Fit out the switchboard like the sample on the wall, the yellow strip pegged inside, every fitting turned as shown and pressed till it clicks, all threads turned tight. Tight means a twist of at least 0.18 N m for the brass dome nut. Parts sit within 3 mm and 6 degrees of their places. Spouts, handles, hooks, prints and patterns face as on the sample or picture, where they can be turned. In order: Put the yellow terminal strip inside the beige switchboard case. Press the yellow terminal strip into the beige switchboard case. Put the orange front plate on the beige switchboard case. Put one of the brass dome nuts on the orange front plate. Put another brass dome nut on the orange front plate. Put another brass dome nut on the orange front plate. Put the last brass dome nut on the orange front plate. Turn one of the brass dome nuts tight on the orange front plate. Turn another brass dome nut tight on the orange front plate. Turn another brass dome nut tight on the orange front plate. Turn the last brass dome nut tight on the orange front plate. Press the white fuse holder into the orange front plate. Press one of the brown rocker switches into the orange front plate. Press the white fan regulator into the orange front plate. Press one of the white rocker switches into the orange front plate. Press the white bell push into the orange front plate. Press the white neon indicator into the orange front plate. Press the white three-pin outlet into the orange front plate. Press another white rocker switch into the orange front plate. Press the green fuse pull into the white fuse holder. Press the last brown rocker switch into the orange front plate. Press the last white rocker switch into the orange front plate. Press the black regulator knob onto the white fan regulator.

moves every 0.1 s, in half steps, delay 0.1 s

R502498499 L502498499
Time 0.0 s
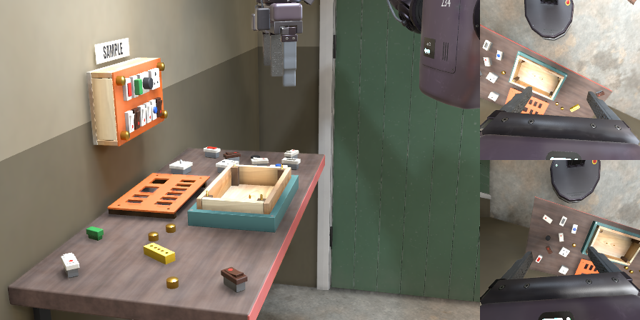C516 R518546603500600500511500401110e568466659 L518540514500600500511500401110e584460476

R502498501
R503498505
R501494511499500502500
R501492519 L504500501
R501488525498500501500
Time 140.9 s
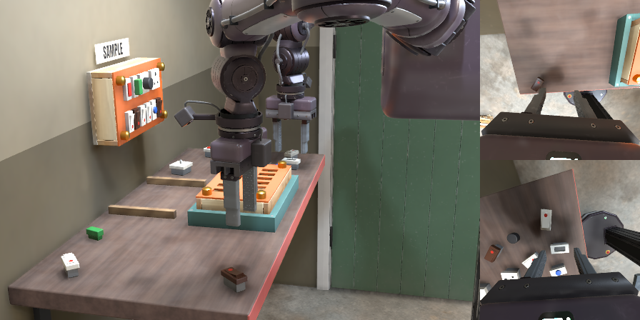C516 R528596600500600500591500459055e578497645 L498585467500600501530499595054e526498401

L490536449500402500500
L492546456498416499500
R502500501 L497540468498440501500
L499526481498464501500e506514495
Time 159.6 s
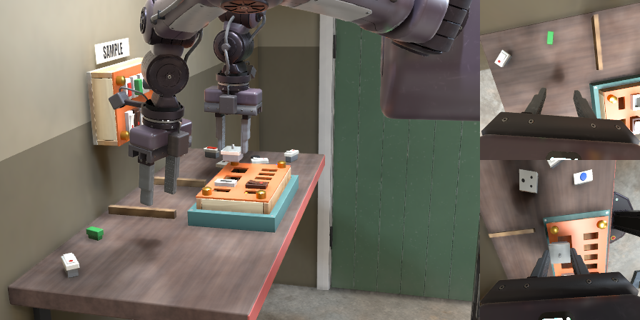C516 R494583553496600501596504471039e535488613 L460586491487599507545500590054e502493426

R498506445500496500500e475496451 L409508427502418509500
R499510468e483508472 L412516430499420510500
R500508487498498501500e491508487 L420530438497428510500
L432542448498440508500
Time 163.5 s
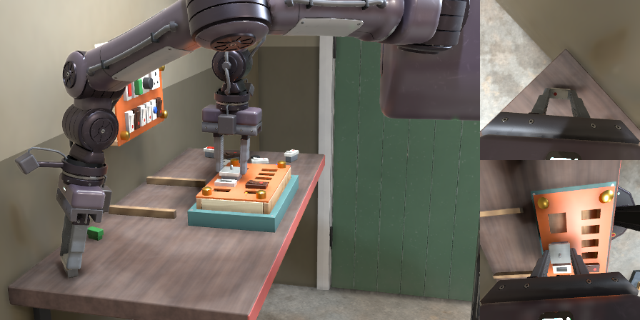C516 R493590542496600500596504474039e528490602 L430602468479597489456500590039e497504432

R504518501
R503520503
R501524502
R501528502
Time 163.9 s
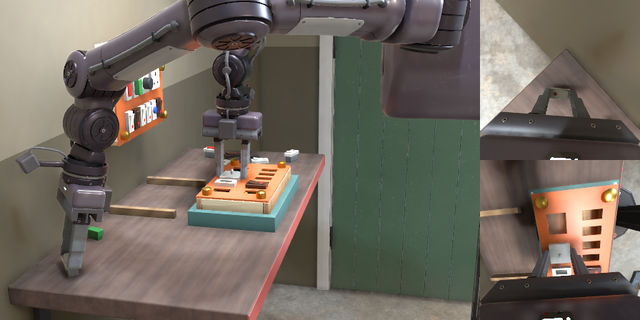C516 R493592542496600500596504474039e527491601 L430602468479597489456500590039e497504432

R503532503
hold
hold
hold
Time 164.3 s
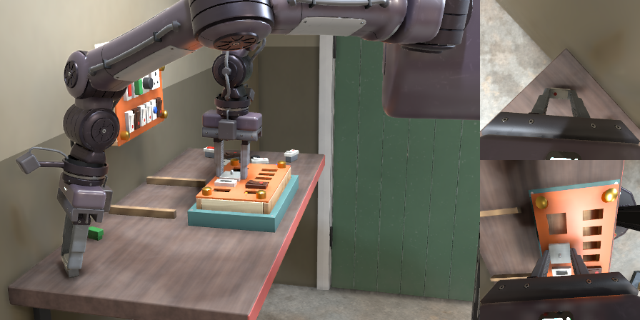C516 R493593542496600500596504474039e527492601 L430602468479597489456500590039e497504433

R503516503
R504504501500500500510
R504500501
hold
R504500501
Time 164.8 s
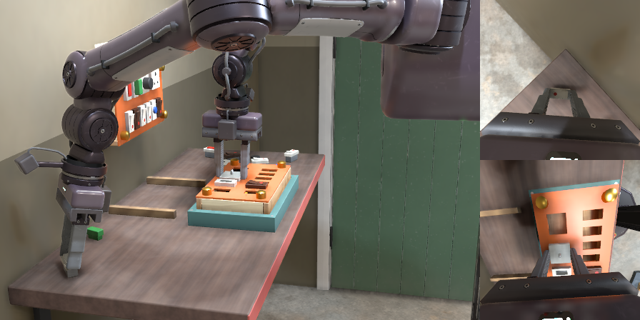C516 R493593542496600500596504474045e527492601 L430602468479597489456500590039e497504432

R504498501
hold
hold
hold
R503488503 L512486508499496502500
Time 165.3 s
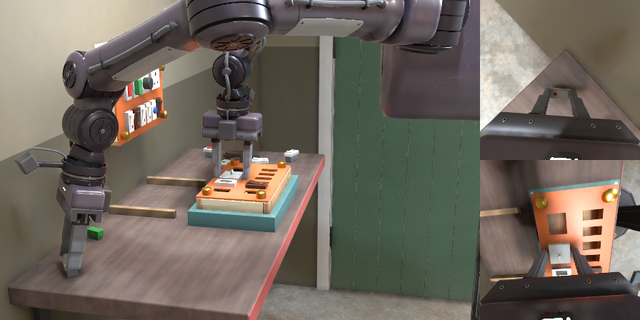C516 R493593542496600501596504474049e527492602 L430602468479597489456500590039e497504432

R505476506 L526470518499492502500
R512466516500498500500e513476512 L547446533500486500500
R520464529500498500505 L567428547500480500500
R534474554501498498500 L584426561500474500500e500458513
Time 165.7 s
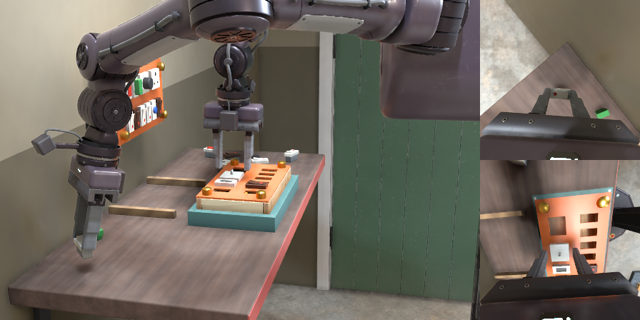C516 R495587545496600501597504474049e529489603 L437594473479597488448500586039e498501430

R545490574499496498500 L594438570501470498500e493442538
R553500589499494498500 L597462573499468498500e492432554
R558504599501494498500 L600482572499468498500e493434567
R558510599501496498500 L600494570501468498500e493446573
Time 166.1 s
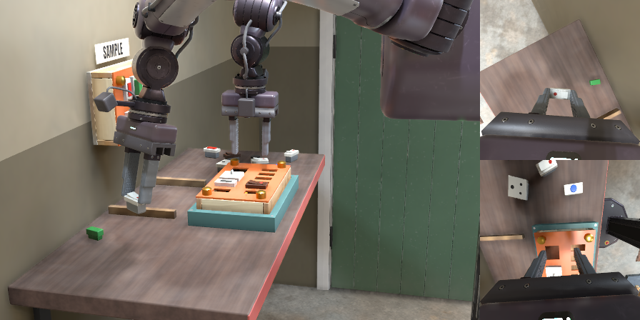C516 R505585561498600500597502478054e539486617 L457583488482597483430500572039e498489436

R559522595501496496500 L599498567501468498500e491464572
R552536584501494496500 L597500565500468500500e493472579
R544544570 L597500567500468500500e498470583
R532538547500498500500 L596500569501468498500e500478584
